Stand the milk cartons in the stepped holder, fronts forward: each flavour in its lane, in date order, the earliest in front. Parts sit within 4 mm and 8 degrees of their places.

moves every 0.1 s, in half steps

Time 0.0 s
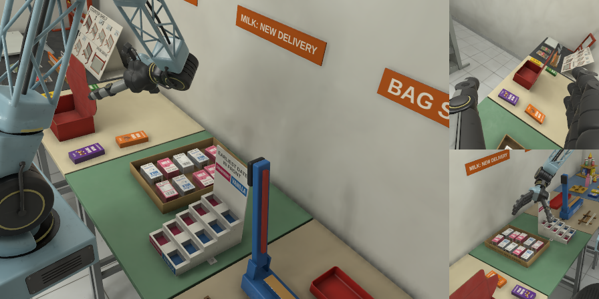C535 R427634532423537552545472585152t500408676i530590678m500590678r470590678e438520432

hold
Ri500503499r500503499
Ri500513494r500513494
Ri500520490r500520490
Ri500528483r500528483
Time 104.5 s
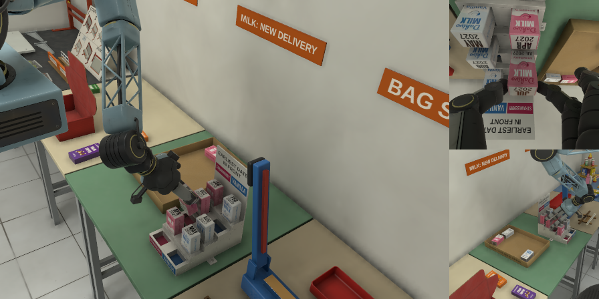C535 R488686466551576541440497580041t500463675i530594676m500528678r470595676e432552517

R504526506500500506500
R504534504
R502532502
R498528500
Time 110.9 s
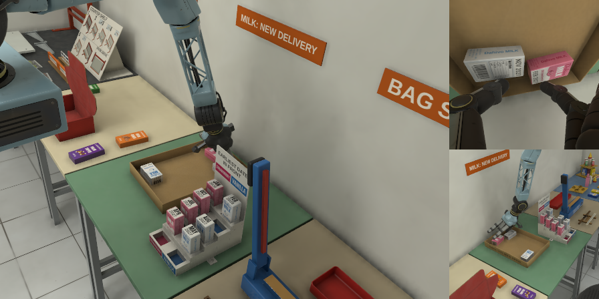C535 R517715553525588541449476583054t500461675i530624657m500539678r470622659e464546504

R468506480
R482504488t500497501
R490490494
R494476496500502502500
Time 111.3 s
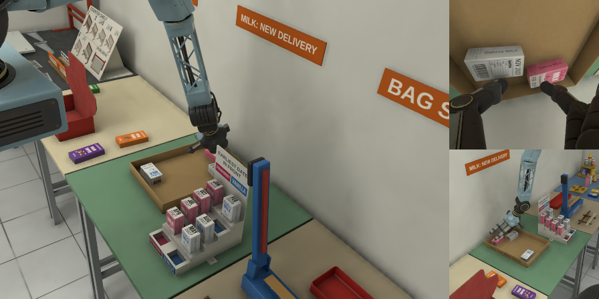C535 R514714551525588541449476583056t500459676i530624657m500539678r470622659e460545506

R496472496496514504500
R494476494492528508500t500500499
R490484494492536510500
R490490490492536510500
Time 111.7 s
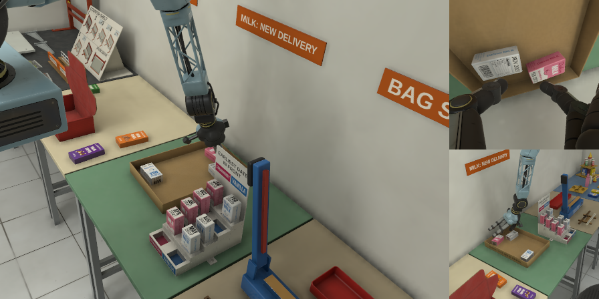C535 R512710549527591531468478592056t500459676i530624657m500539678r470622659e459538507

R492492490492536510500t500501500
R494494492492536512500
R492498492492536512500
R494500492494536512500
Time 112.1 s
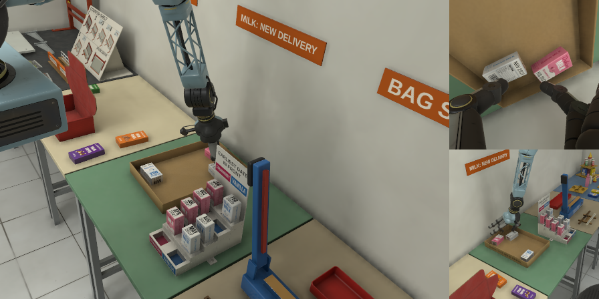C535 R511709547526595519495481598056t500460676i530624657m500539678r470622659e458536507

R494500494494536512500
R494502492496536512500
R494504492496534512500
R496504492498534514500
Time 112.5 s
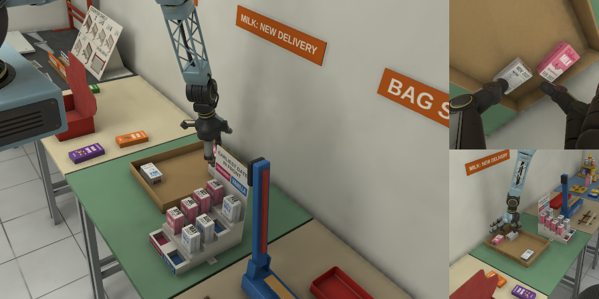C535 R509709545522597510523485596056t500460676i530624657m500539678r470622659e459536506

R498504494498536514500
R500504494500536514500
R498504494500536514500
R502504496502536512500
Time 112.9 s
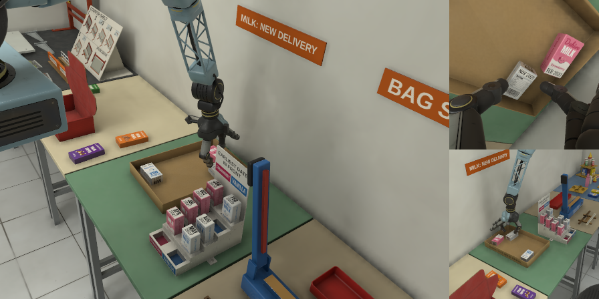C535 R509710544514599505549489587056t500460676i530624657m500539678r470622659e464538504

R502504496502534512500
R506504498502534512500
R508504502504534512500
R510506502504530512500
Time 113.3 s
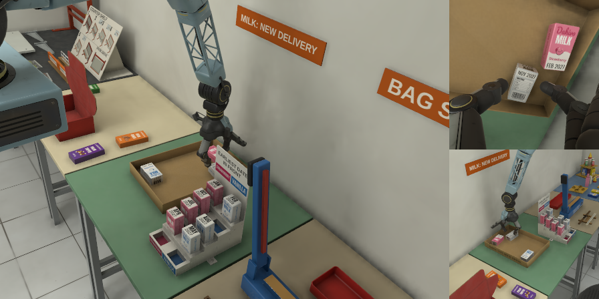C535 R510711544507600504570492571056t500460676i530624657m500539678r470622659e469540501

R508502500504518508500
R502500500502506502500
hold
hold
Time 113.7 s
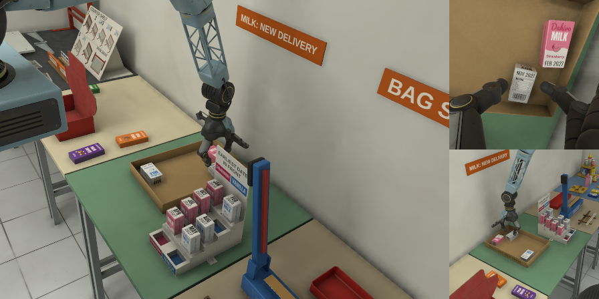C535 R510712544505600505574493567056t500460676i530624657m500539678r470622659e472540499

R502522502500500500500
R504540502
R500548500500502500500
R500538502
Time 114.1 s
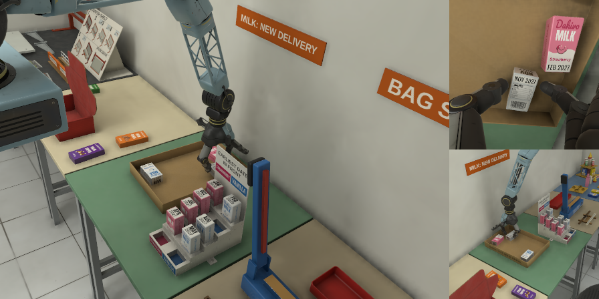C535 R511719544505600504574493566056t500460676i530624657m500539678r470622659e472547499

R500528500
R500518500
R500510500
hold
